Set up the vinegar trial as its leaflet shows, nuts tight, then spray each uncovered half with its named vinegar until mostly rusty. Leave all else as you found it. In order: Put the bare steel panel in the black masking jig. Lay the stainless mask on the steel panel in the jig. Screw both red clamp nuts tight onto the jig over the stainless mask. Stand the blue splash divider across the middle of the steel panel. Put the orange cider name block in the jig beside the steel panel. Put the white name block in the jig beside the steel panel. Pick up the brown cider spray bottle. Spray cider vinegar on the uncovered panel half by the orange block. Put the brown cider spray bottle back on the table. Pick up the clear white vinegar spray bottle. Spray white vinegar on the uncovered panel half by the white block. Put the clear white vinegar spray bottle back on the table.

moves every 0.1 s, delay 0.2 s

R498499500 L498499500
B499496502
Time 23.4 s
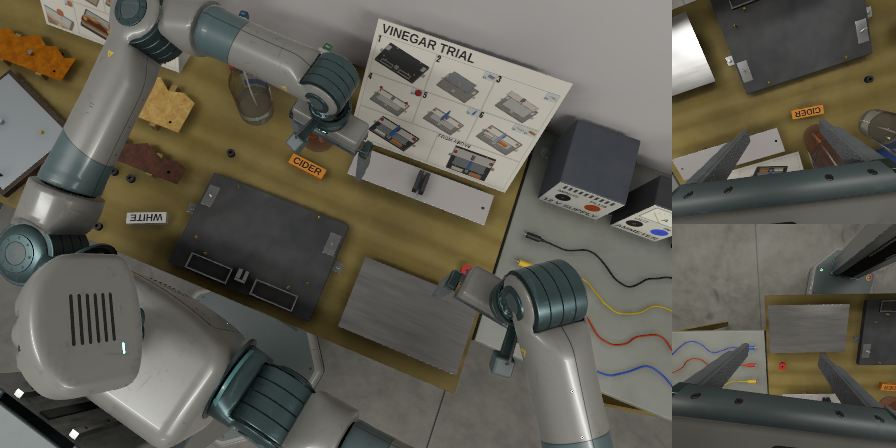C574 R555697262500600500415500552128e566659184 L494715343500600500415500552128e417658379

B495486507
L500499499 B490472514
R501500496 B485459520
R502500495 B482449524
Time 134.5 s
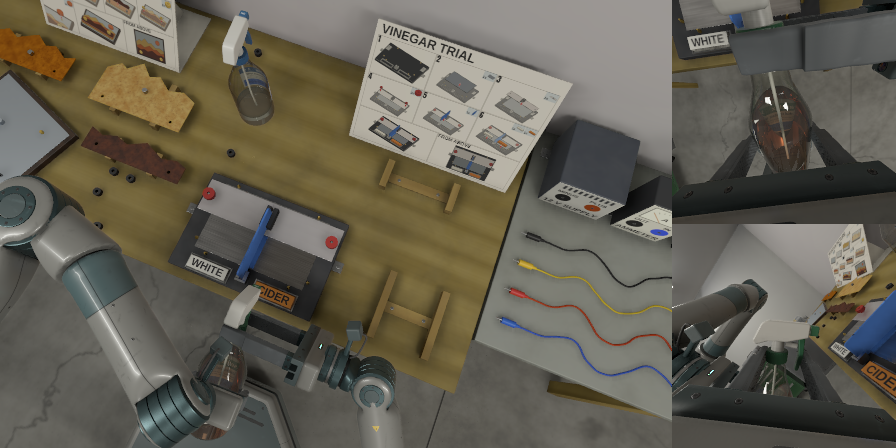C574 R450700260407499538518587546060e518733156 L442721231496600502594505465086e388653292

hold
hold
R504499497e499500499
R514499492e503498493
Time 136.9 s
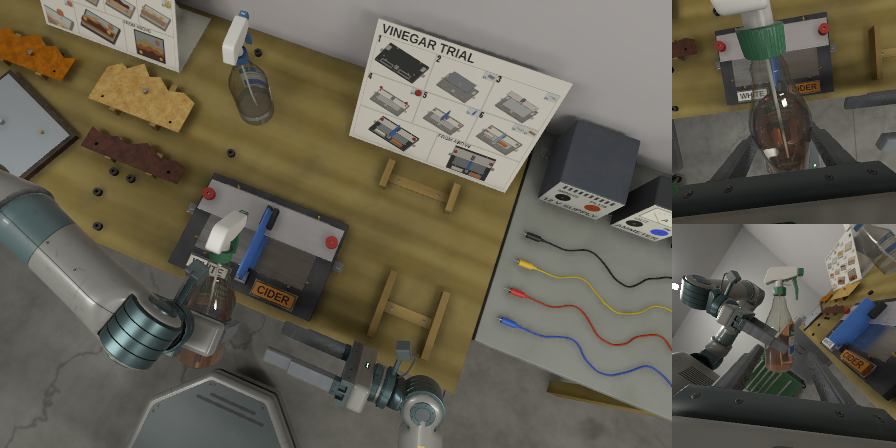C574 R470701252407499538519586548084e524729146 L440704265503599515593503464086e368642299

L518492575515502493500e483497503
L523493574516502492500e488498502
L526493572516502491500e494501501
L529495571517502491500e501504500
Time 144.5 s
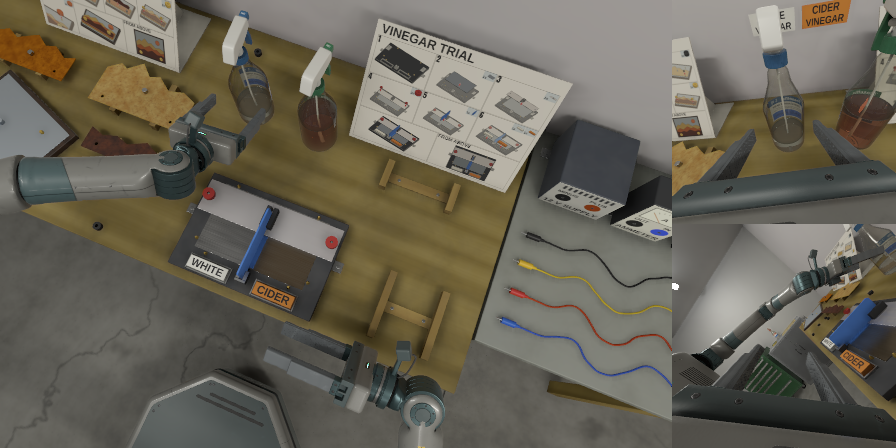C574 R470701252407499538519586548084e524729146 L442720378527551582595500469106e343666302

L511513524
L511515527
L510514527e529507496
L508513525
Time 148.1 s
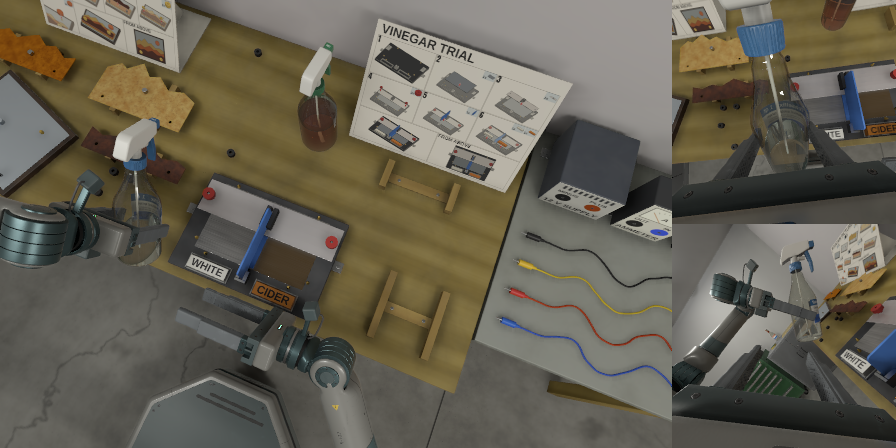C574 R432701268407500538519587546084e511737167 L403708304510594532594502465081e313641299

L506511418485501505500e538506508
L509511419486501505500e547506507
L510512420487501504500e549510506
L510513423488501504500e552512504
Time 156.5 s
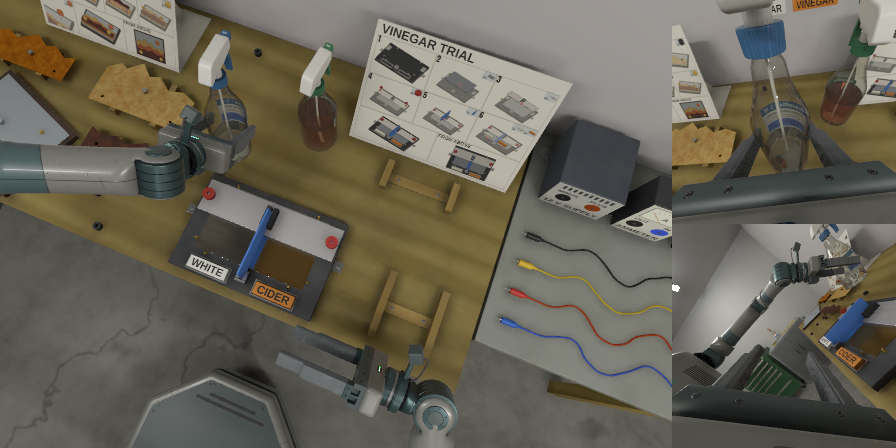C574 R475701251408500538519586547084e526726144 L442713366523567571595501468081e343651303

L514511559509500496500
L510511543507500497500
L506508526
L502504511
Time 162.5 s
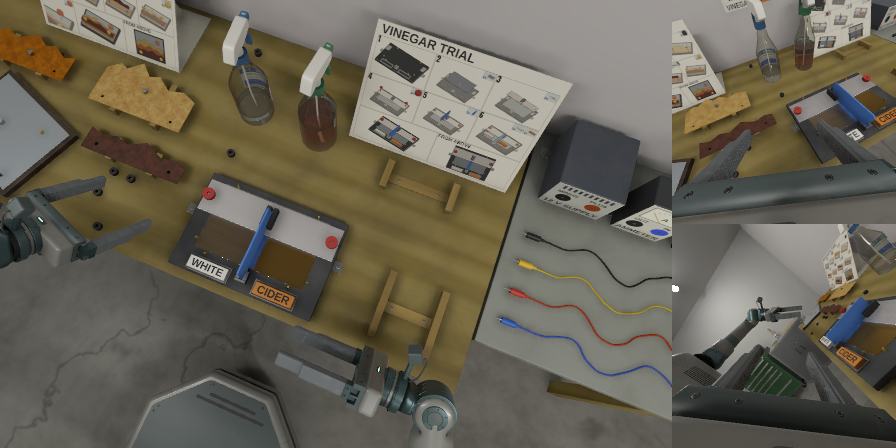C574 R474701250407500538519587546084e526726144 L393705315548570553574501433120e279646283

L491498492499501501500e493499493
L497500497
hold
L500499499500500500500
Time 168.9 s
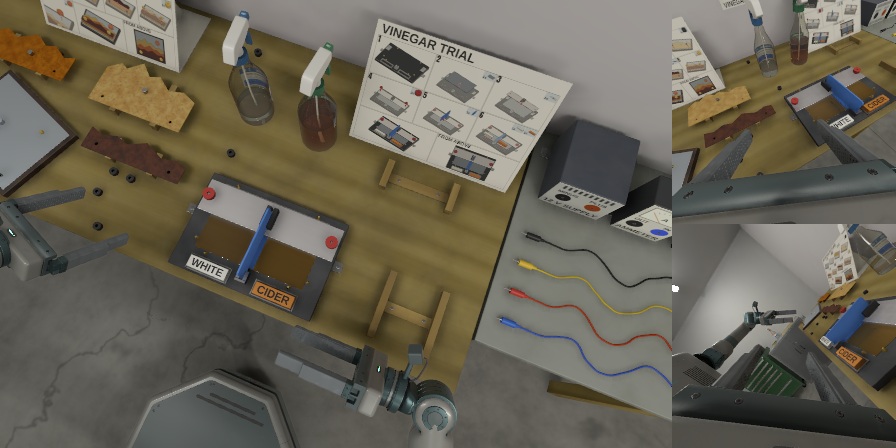C574 R474701251407500538519587546084e526726144 L386703309549571551572500431120e269645276

hold
hold
hold
hold
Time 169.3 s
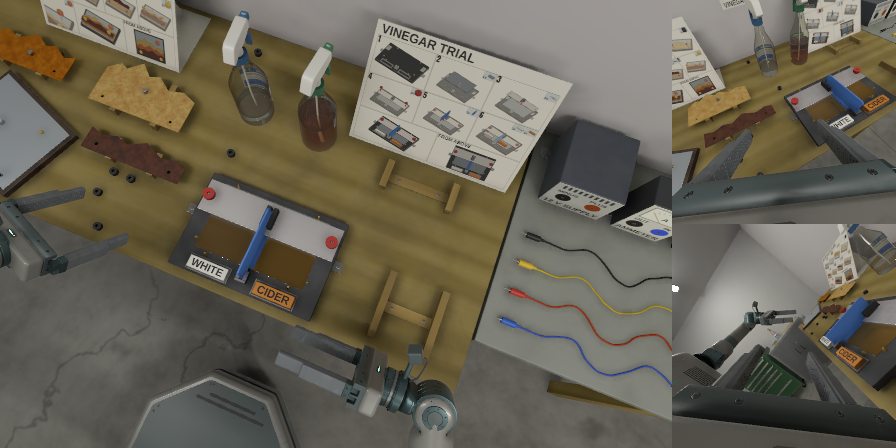C574 R474701251407500538519587546084e526726144 L386703309549571551572500431120e269645276

hold
hold
hold
hold
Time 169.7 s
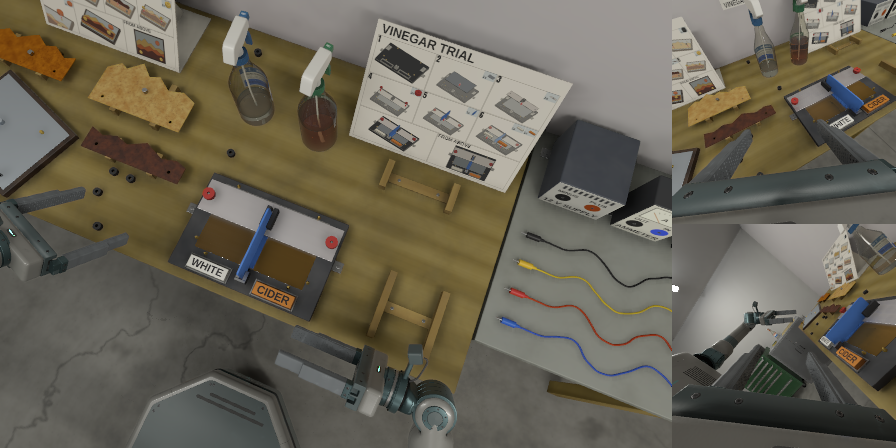C574 R474701251407500538519587546084e526726144 L386703309549571551572500431120e269645276

hold
hold
hold
hold
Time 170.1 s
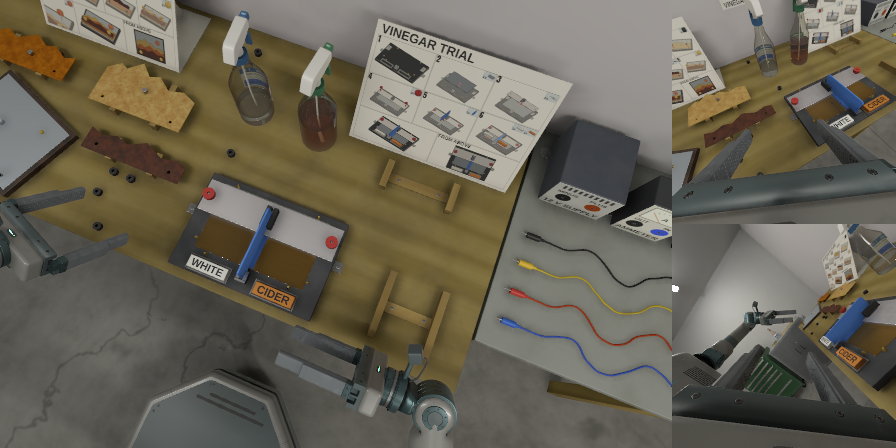C574 R474701251407500538519587546084e526726144 L386703309549571551572500431120e269645276

hold
hold
hold
hold
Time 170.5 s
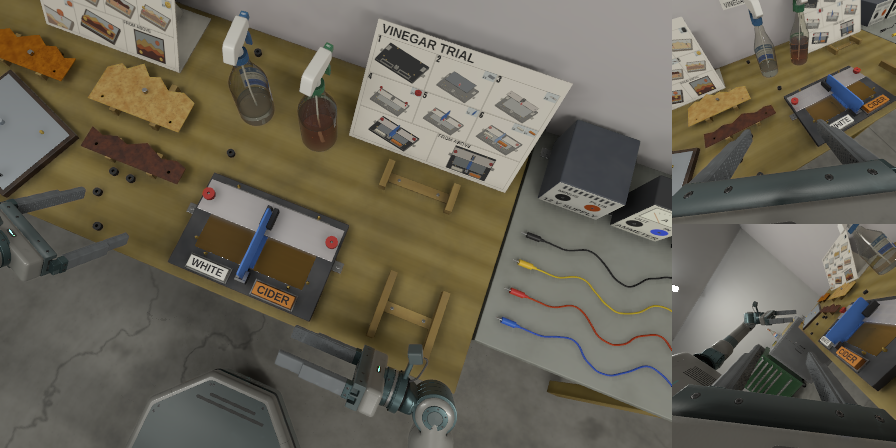C574 R474701251407500538519587546084e526726144 L386703309549571551572500431120e269645276

hold
hold
hold
hold
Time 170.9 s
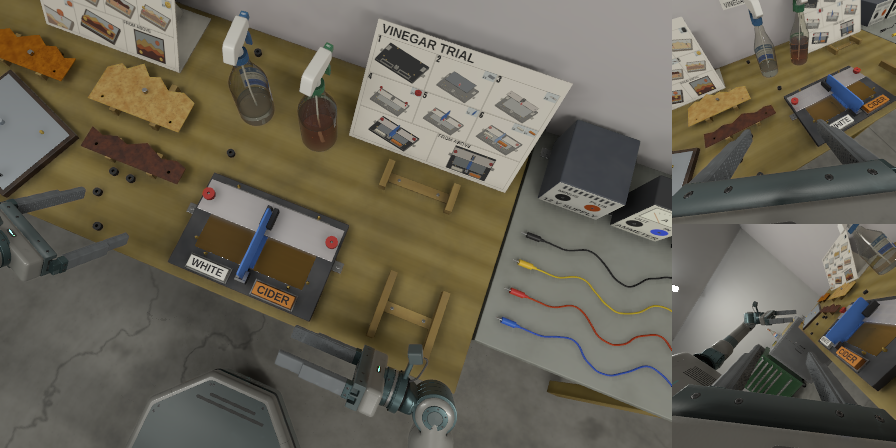C574 R474701251407500538519587546084e526726144 L386703309549571551572500431120e269645276

hold
hold
hold
hold
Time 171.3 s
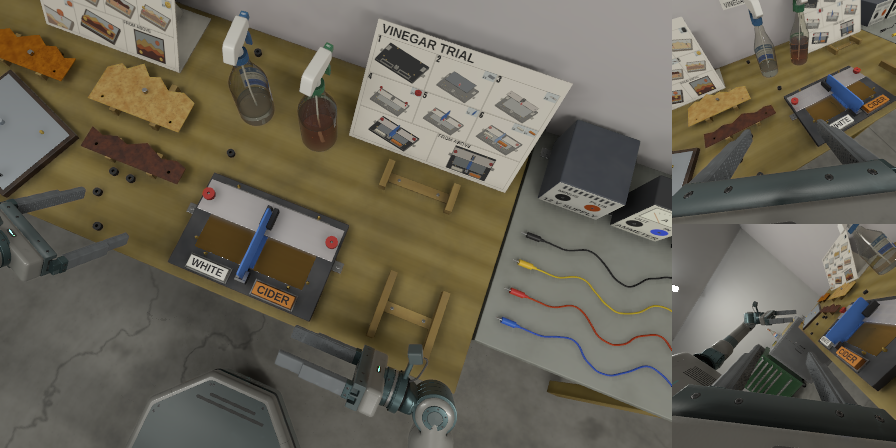C574 R474701251407500538519587546084e526726144 L386703309549571551572500431120e269645276

hold
hold
hold
hold
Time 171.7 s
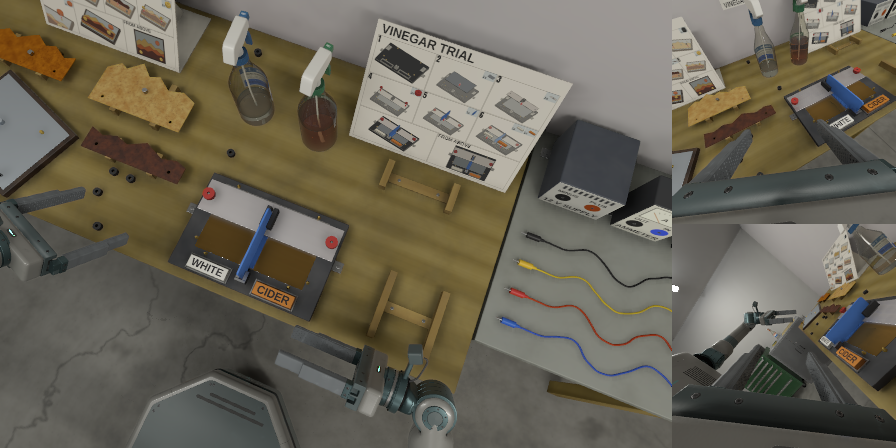C574 R474701251407500538519587546084e526726144 L386703309549571551572500431120e269645276

hold
hold
hold
hold
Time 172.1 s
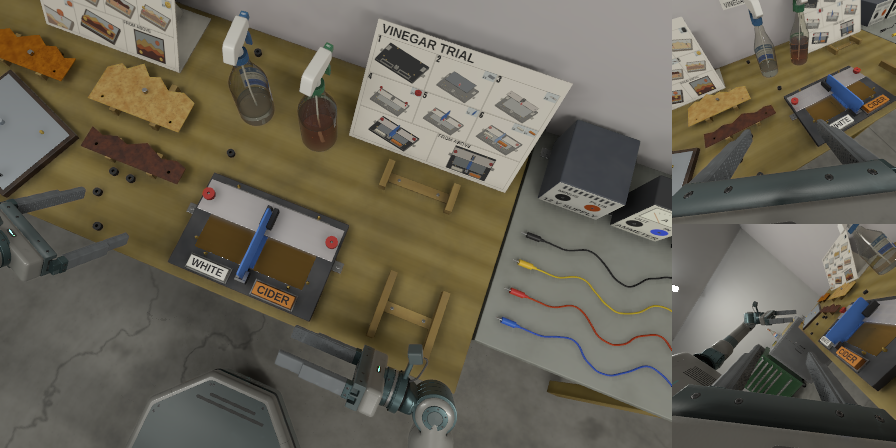C574 R474701251407500538519587546084e526726144 L386703309549571551572500431120e269645276

hold
hold
hold
hold
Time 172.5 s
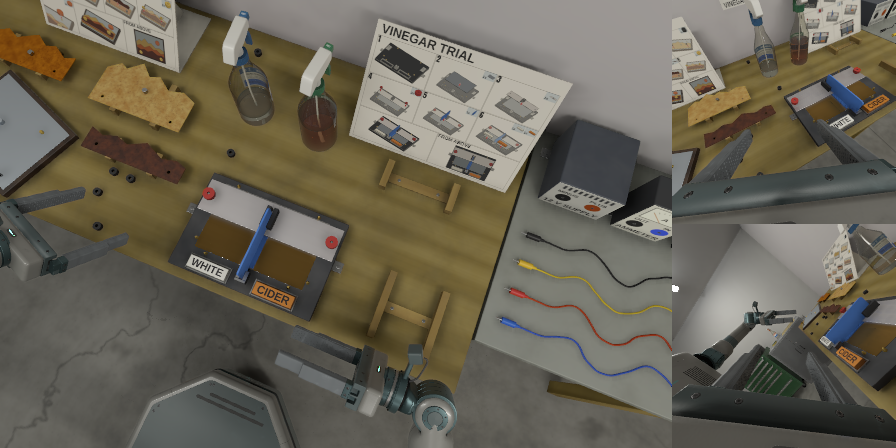C574 R474701251407500538519587546084e526726144 L386703309549571551572500431120e269645276

hold
hold
hold
hold
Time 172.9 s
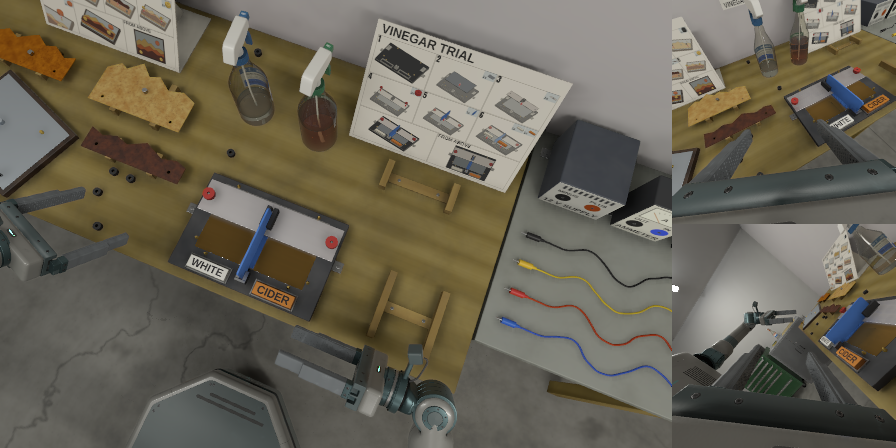C574 R474701251407500538519587546084e526726144 L386703309549571551572500431120e269645276

hold
hold
hold
hold
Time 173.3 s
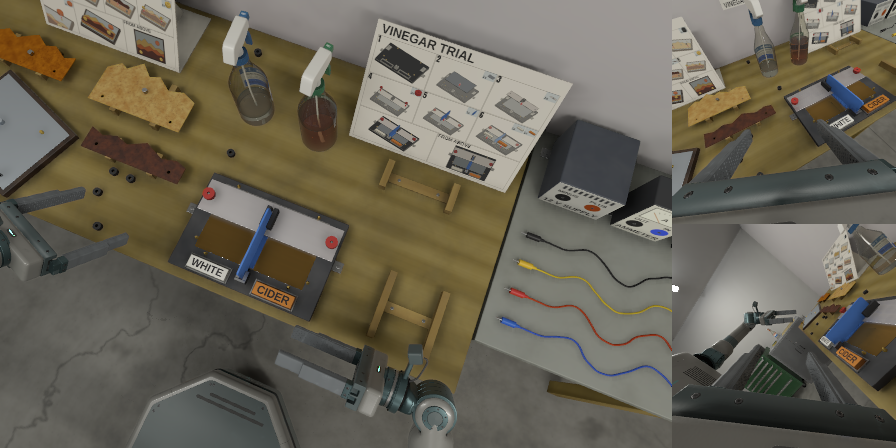C574 R474701251407500538519587546084e526726144 L386703309549571551572500431120e269645276

hold
hold
hold
hold
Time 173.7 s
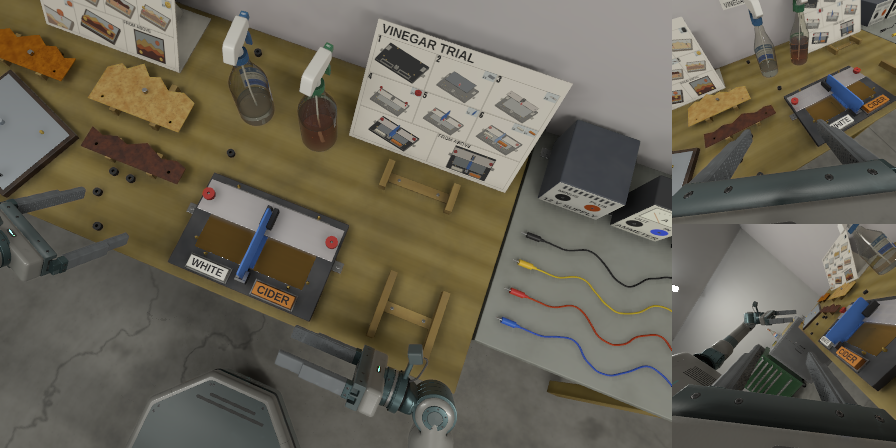C574 R474701251407500538519587546084e526726144 L386703309549571551572500431120e269645276

hold
hold
hold
hold
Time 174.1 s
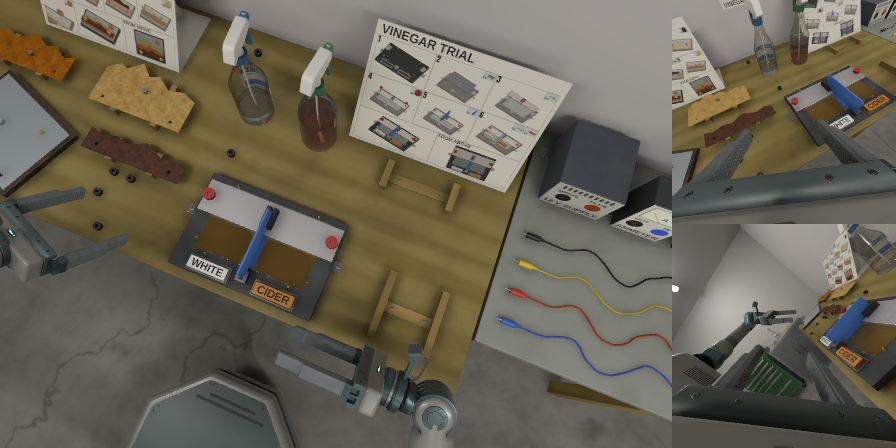C574 R474701251407500538519587546084e526726144 L386703309549571551572500431120e269645276

hold
hold
hold
hold
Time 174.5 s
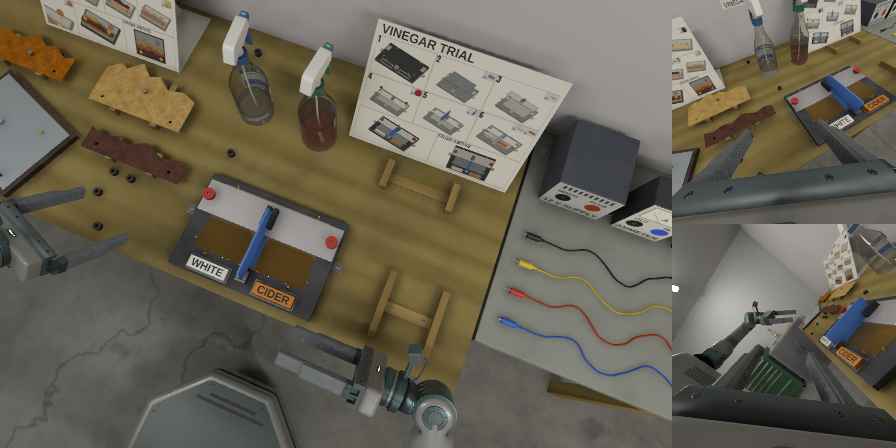C574 R474701251407500538519587546084e526726144 L386703309549571551572500431120e269645276

hold
hold
hold
hold
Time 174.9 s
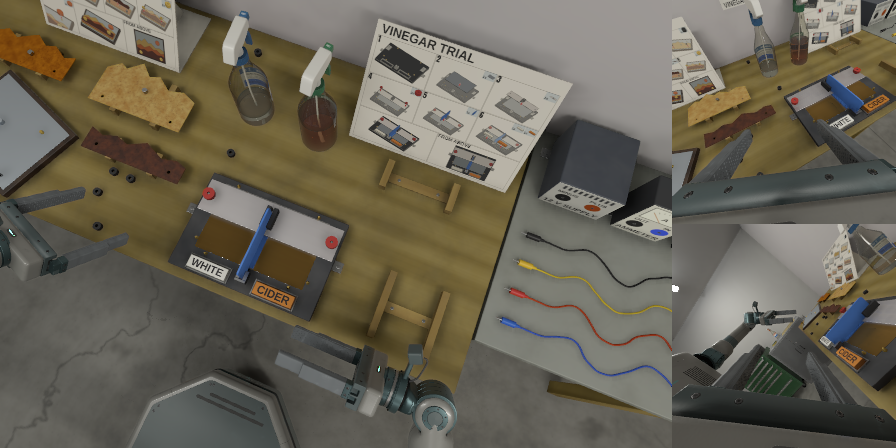C574 R474701251407500538519587546084e526726144 L386703309549571551572500431120e269645276

hold
hold
hold
hold
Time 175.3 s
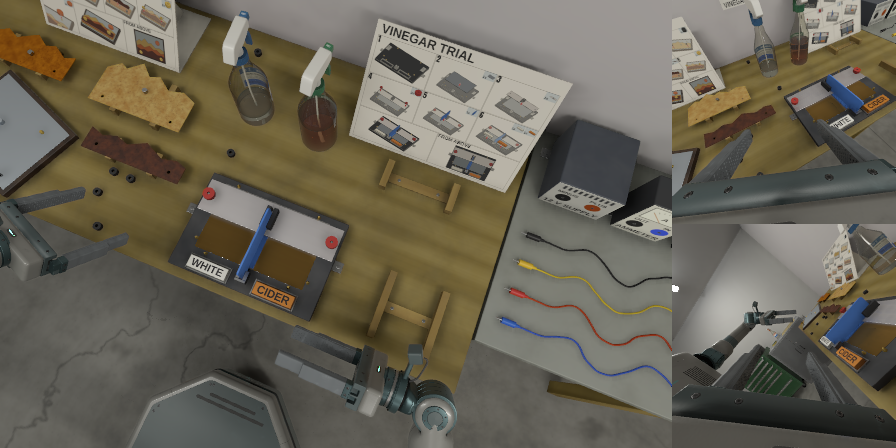C574 R474701251407500538519587546084e526726144 L386703309549571551572500431120e269645276

hold
hold
hold
hold
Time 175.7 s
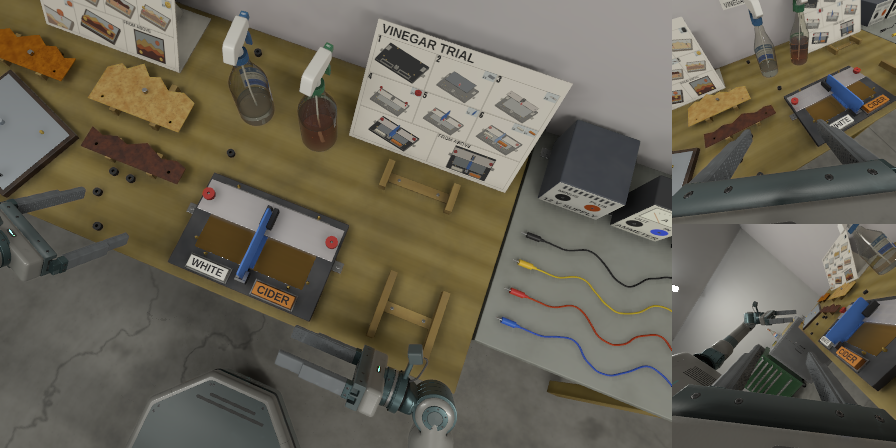C574 R474701251407500538519587546084e526726144 L386703309549571551572500431120e269645276

hold
hold
hold
hold
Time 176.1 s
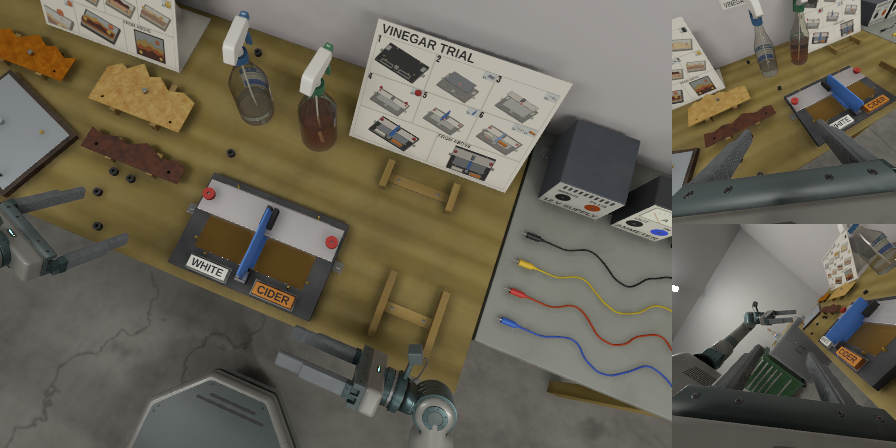C574 R474701251407500538519587546084e526726144 L386703309549571551572500431120e269645276

hold
hold
hold
hold
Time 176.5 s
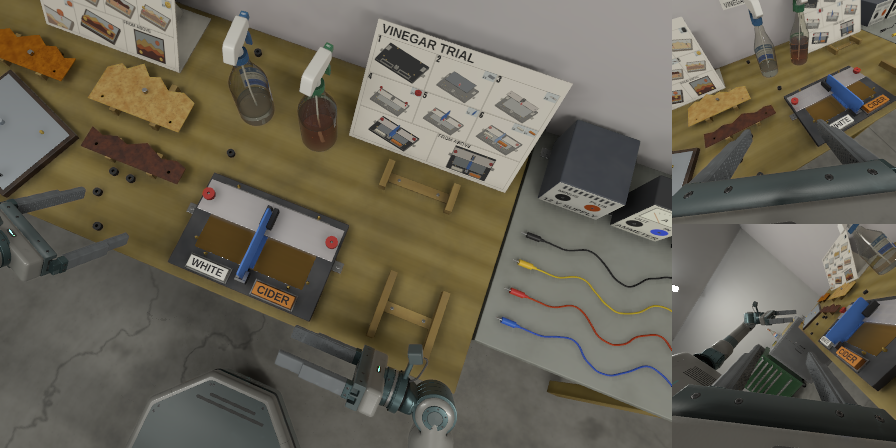C574 R474701251407500538519587546084e526726144 L386703309549571551572500431120e269645276

hold
hold
hold
hold
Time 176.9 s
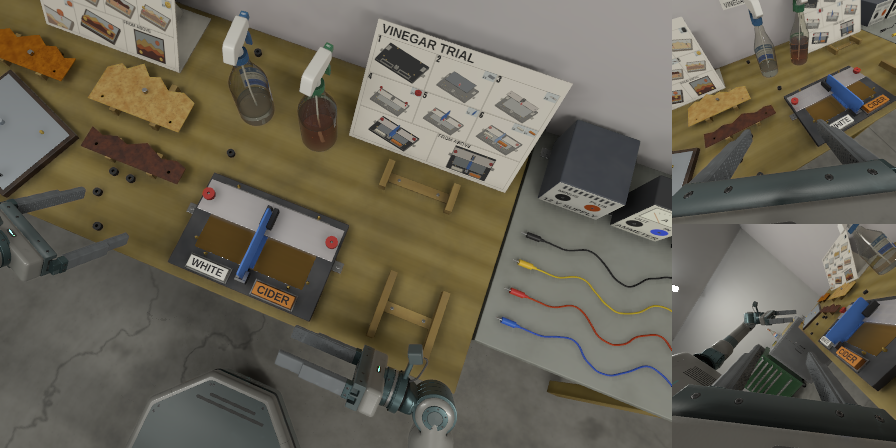C574 R474701251407500538519587546084e526726144 L386703309549571551572500431120e269645276

hold
hold
hold
hold
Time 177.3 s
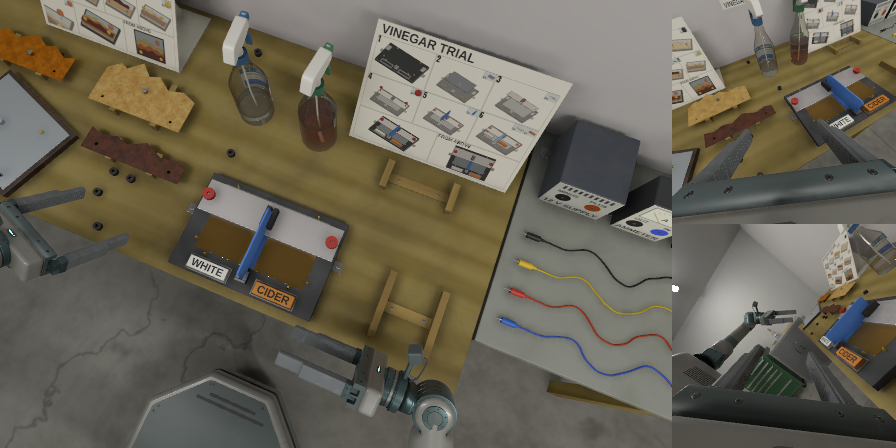C574 R474701251407500538519587546084e526726144 L386703309549571551572500431120e269645276

hold
hold
hold
hold
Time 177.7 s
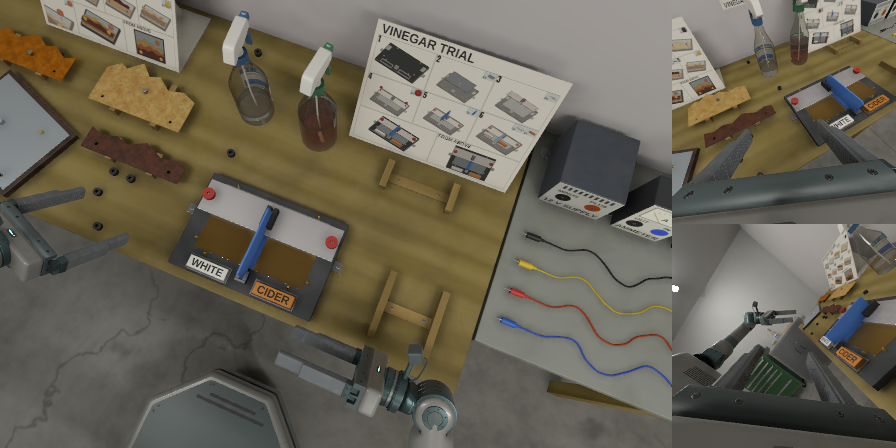C574 R474701251407500538519587546084e526726144 L386703309549571551572500431120e269645276

hold
hold
hold
hold
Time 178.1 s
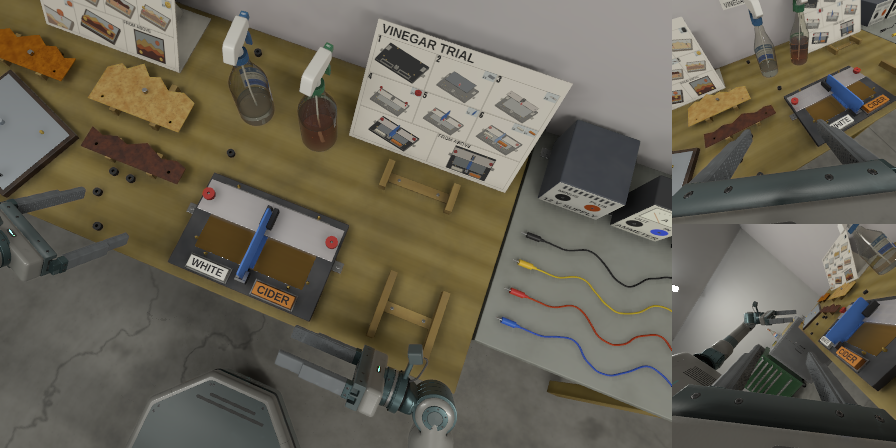C574 R474701251407500538519587546084e526726144 L386703309549571551572500431120e269645276

hold
hold
hold
hold
